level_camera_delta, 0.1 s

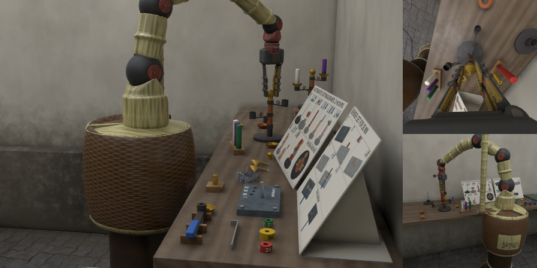R 290 292 2108, 0 100 0, 96 0 29, 30. Camera 499, 0 22 98, 100 1 0

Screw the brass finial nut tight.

R500500500500554500489
